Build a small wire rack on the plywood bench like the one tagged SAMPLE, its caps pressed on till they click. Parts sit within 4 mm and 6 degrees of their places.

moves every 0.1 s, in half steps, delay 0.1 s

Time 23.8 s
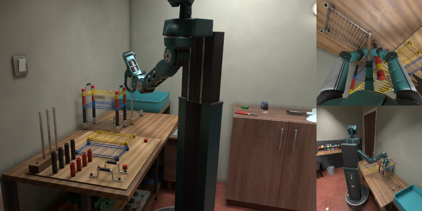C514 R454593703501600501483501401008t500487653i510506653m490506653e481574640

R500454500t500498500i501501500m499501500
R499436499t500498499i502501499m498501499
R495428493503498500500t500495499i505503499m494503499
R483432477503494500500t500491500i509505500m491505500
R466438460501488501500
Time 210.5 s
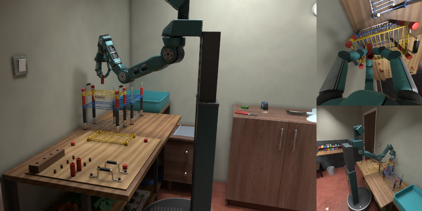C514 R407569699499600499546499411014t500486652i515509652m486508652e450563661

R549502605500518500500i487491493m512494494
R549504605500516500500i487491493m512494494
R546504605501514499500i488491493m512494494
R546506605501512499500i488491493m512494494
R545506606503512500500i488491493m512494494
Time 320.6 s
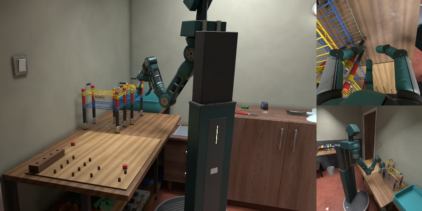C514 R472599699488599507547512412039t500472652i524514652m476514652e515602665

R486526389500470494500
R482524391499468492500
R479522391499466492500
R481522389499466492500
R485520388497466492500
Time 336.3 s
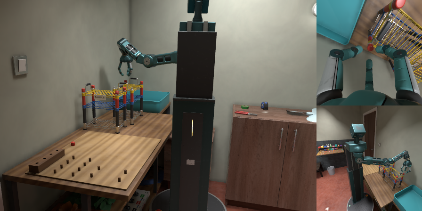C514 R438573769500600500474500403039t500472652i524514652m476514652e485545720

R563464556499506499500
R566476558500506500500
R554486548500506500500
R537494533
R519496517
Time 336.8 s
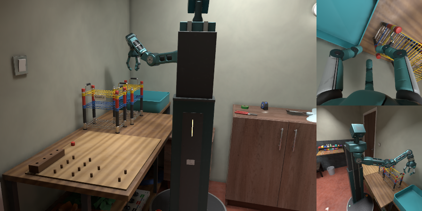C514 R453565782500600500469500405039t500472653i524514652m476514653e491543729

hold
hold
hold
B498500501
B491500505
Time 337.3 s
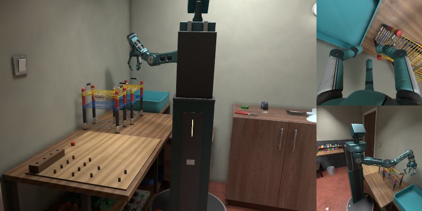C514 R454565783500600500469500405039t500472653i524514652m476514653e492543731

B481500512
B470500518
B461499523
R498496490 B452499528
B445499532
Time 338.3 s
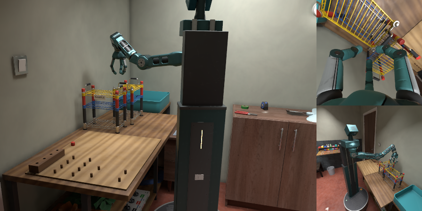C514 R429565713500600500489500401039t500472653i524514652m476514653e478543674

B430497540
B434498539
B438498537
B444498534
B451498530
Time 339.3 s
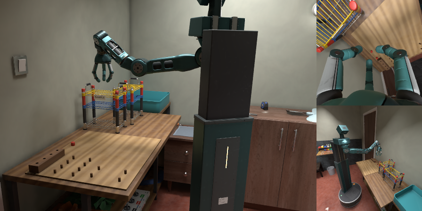C514 R420565632500600501510501401039t500472653i524514652m476514653e475543600

B502500508
B504500517
B506500526
B507500534
R498500496 B509500541
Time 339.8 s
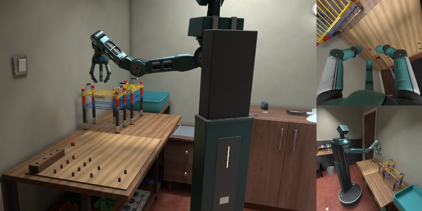C514 R415565626500600500516500401039t500472653i524514652m476514653e472543597

B510500548
B512500554
R500500500 B514500560
B516501566
B516501572
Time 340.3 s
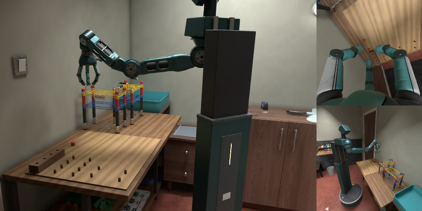C514 R403565605500600500533500406039t500472653i524514652m476514653e466543588

R499500499 B517501576
B518501579
B519501584
B520501587
B520502589
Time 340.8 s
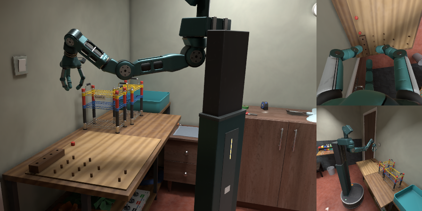C514 R392565563500600500560500420039t500472653i524514652m476514653e457543564

B521502590
R501500499 B520502590
R501500499 B520502588
B520502588
B520502585
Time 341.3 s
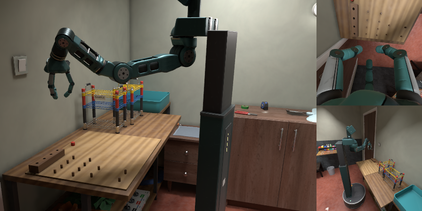C514 R395565519500600500582500443039t500472653i524514652m476514653e456543540

B519502582
B518502579
B517502574
B516501569
B515501563
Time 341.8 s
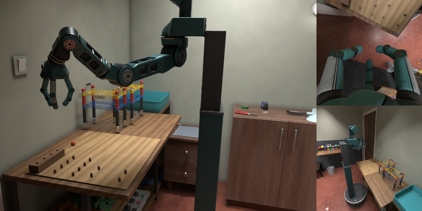C514 R407565486500600500594500466039t500472653i524514652m476514653e460543524

R500500503 B514501557
B512501551
R499500501 B510501544
B508501537
B507501529
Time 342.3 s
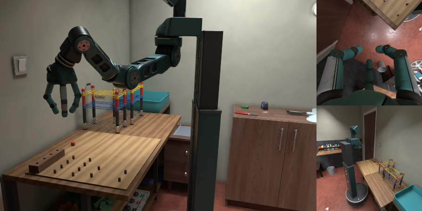C514 R421565464500600500599500485039t500472653i524514652m476514653e466543510

R500498503 B505501522
R497500503 B503501514
R497500503
hold
hold
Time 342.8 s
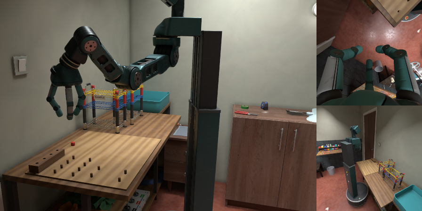C514 R426565458500600500600500490039t500472653i524514652m476514653e469543506

hold
hold
R491512522500502500500 B500500500
R483526546500504500500
R473542570500506500500
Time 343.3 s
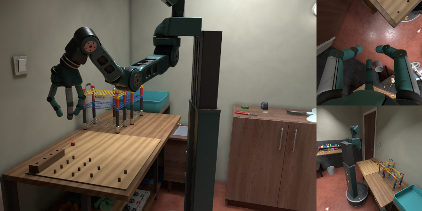C514 R425567461500600500599500489039t500472653i524514652m476514653e469545506

R468548584501506501500
R466552593501506501500
R467552594501508501500
R467554594500508500500
R467552594500508500500
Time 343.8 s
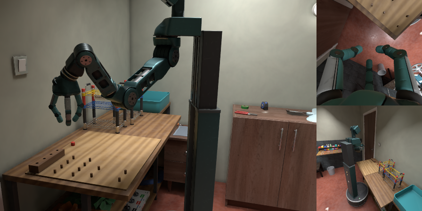C514 R416580483499600500599501483039t500472653i524514652m476514653e464565518

R469550595501508501500
R472548598503508500500
R473548599501508499500
R473546599500508497500
R473546599501510499500
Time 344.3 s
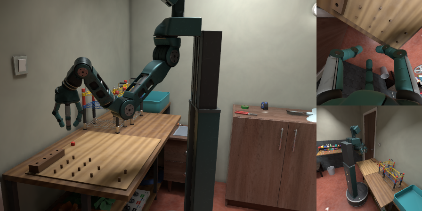C514 R408593508499600500597501476039t500472653i524514652m476514653e460581534

R475546601501510499500
R475546601500508500500
R473546599500508500500
R475548598500508500500
R473548599500508500500
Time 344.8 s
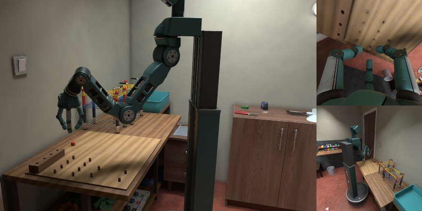C514 R401605534500600500595500468039t500472653i524514652m476514653e460591551

R472548598500508500500
R472548598501510499500
R473550597503510500500
R470550597501508501500
R470550597501508501500
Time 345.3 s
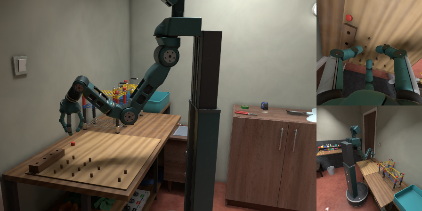C514 R394618560501600500592499461039t500472653i524514652m476514653e462597566

R470548597500508500500
R470550597499508501500
R470548597500508503500
R473546594501508501500
R474544587501508501500
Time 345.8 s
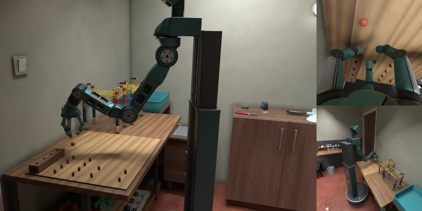C514 R386631585500600500589499454039t500472653i524514652m476514653e462599578

R479536569501506501500
R485526551501504501500
R493512526
hold
R500500500
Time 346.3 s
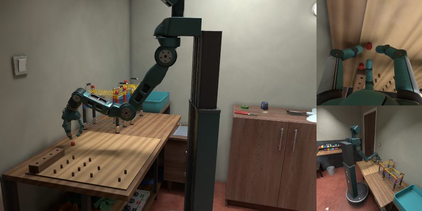C514 R382638599500600500587500451039t500472653i524514652m476514653e460598585

hold
hold
hold
R500518500t500505500i496498500m505497500
R501536499
R501546499t500505500i496498500m505497500
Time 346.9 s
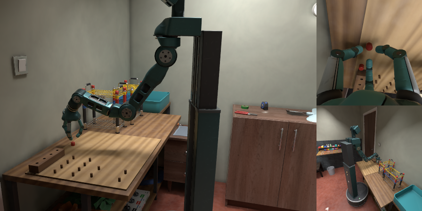C514 R382640599500600500587500451035t500474653i522513652m478513653e461598585

R500542500t500505500i496498500m505497500
R500528500t500505500i496498500m505497500
R500512500t500505500i496498500m505497500
Rt500505500i496498500m505497499
R500500500t500505500i496498500m505497499
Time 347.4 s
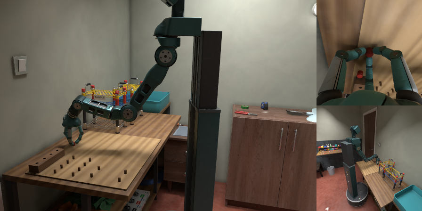C514 R382647599500600500587500451020t500482653i517510652m485509653e462599584

Rt500507497i492495496m509495495
Rt500521488i474485482m527484481
Rt500533476i461477464m540477462
Rt500536472i458476458m543475456
R500496500t500531478i462478466m538478464
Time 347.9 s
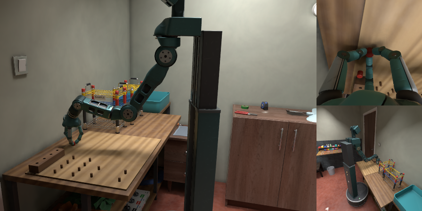C514 R382648599500600500587500451014t500485652i515509651m487507652e462599584

R500476500t500525484i467481474m533481473
R501454501
R515434508500504500500
R532424518500510500500
R554426529499516499500t500527483i466480472m535480471
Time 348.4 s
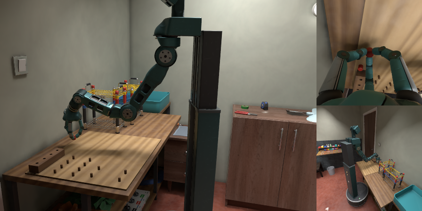C514 R384637600500600500586500449015t500485651i515509652m487507652e462599585

R572434537499520499500t500530479i462478466m538479465
R583444545499522499500t500533476i459477461m541477460
R588450549501524499500t500534474i458476458m542476457
R589456550501524499500
R591460548501526499500
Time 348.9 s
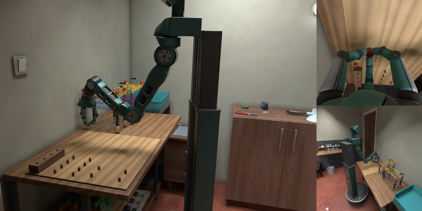C514 R403621611499600500575501434014t500486651i515509651m487507652e468602588

R592464550501526499500
R595466550501528499500
R597470551501530499500
R597474551501530501500
R595480555503532503500
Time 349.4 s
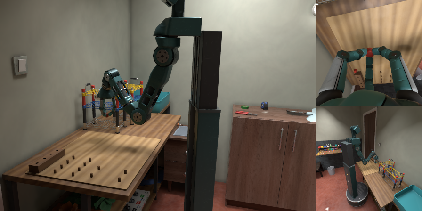C514 R427612624498600501557502418014t500486651i515509651m487507652e477605592

R594486560504534504500
R586488568503534505500
R576486578502532507500
R559480590502530507500
R544476598500528506500t500532478i459477461m541478461
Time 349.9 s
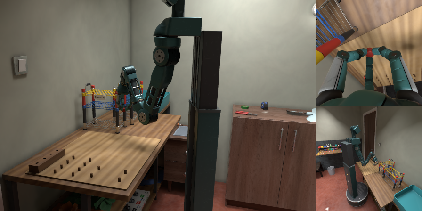C514 R449608641492600504530506405014t500486651i515509651m487507652e485607598

R536472601499524504500t500532477i459477460m541478460
R530468602499522504500i459477461m541478461
R530462599499518504500t500527482i464480469m536481469
R529458597499516504500t500524485i467482473m533483473
R527452596499516501500i467482473m533483473
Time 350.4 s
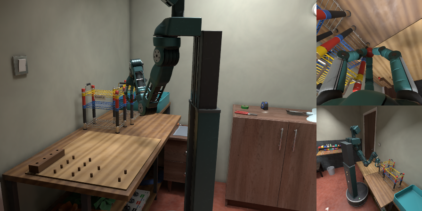C514 R458599668489599504511505401014t500485651i515509651m487507652e484600616

R521446594499516499500t500526484i465481471m535482471
R510440592498514496500i465481471m535482471
R497438585498512493500t500530480i462479465m538480465
R476446575496512489500t500533477i459477460m541478460
R459460565495512488500t500534475i458476457m542477457
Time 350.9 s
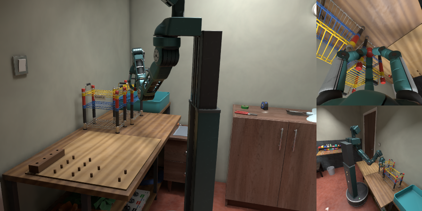C514 R460585692492600502498502400014t500485651i515509651m487507652e481584638

R452476548496510489500m542477457
R458490532499506492500m542477457
R475498516m542477457
R490500505t500530480i461479465m539480465
Rt500524485i466482473m534483473
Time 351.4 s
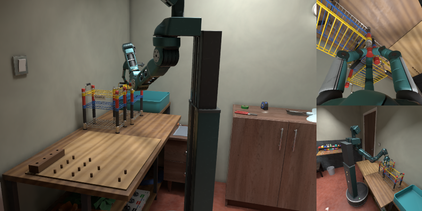C514 R451581701500600500492500400014t500485651i515509651m487507652e472571644

Ri467482474m533483474
R500500500i467482473m534483473
Ri466482473m534483473
Ri466482473m534483473
Ri466482473m534483473
Ri466482473m534483473
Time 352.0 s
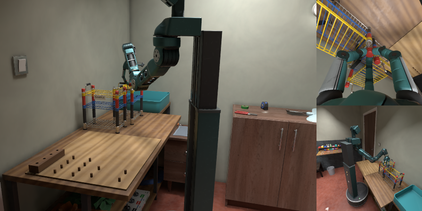C514 R451581701500600500492500400015t500485651i515509651m487507652e472571644

Ri466482473m534484473
Ri466482473m534484473
R507504504i466482473m534484473
R513506509499500499500i466482473m534484473
R515506510i466482473m534484473
R509506508i466482473m534484474
R506510502i466482473m534484474
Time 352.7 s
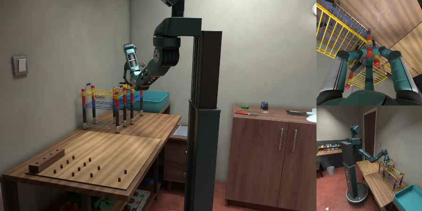C514 R454582703500600500492500400015t500485651i515509651m487507652e474571645

R501512499i466482473m534484474
R499514499i466482473m534484474
R500514500i466482473m534484474
R500510500i466482473m534484474
Rt500524486i466482473m534484474
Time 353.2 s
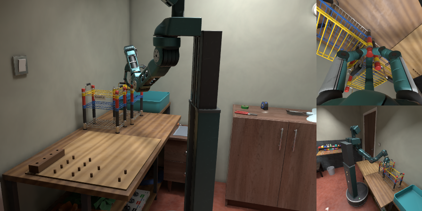C514 R454585703500600499492499400015t500485651i515509651m487507652e474573644

Ri466482473m534484474
Ri466482473m534484474
R500502500i466482473m534484474
R500508500i466482473m534484474
R501518499i466482473m534484474
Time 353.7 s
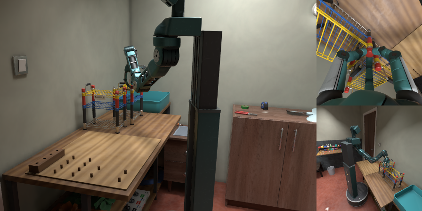C514 R454585703500600500492500400015t500485651i515509651m487507652e474573644

R501524499i466482473m534484474
R501532499t500528482i463480467m537482468
R500536500t500531479i460478463m540480463
R499540501t500535474i459476460m542476457
R499540501
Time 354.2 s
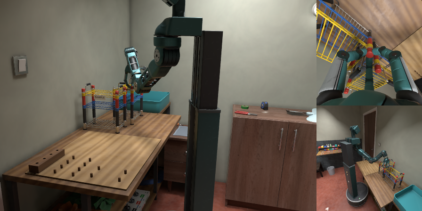C514 R454587703499600502492502400014t500485651i515508651m488507651e475575643

Rm541476458
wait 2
R497518500t500519489i475486484m525486483
R497498500t500500501i499500500m501500500
R497496503t500499500i500500501m499500500
Rt500499500i501500500
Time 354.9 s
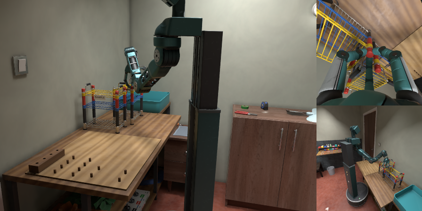C514 R454586703500600500492500400016t500484651i516509651m487508652e475574643

R503498497t500499499i501500499m500500499
R503494497t500498499i501501499m499501499
R500476500t500491500i507504500m491505500
R497456500t500489501i508504501m489506501
R490440494t500493501i505503501m492505501
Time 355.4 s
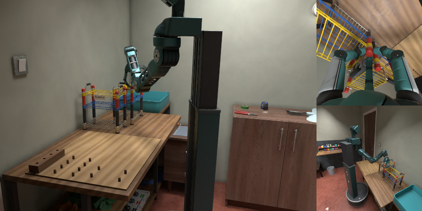C514 R454584703500600499492500400024t500480651i519511651m483510651e474573644

R478436483503498500500m497502501
R453444466504496498500
R430460449504496498500
R415482436506494500500
R411498432506494500500t500500501
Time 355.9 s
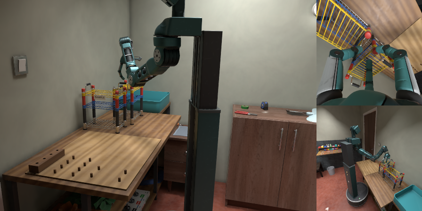C514 R445570697501600502494502400039t500472652i524514652m476514653e466565644

R415512427506494500500
R419518423504494498500
R424526420503494500500
R430532416503494500500
R435538413503494500500
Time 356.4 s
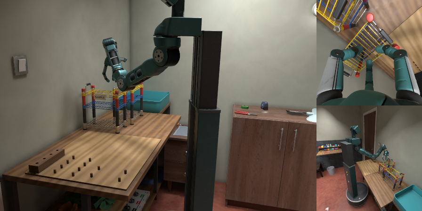C514 R424573677501600507500507400039t500472653i524514652m476514653e452570630

R439540412
R444542410500496500500
R448546411500496500500
R451550411499496501500
R454552411
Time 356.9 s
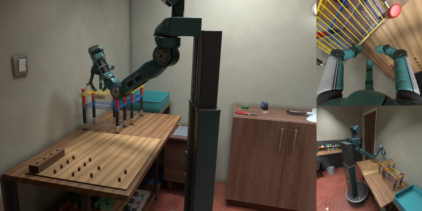C514 R408584654501600509504509400039t500472653i524514652m476514653e447578612

R456554411497498500500
R458556412496498499500
R459558413494498500500
R461560412496498502500
R462560413496498502500
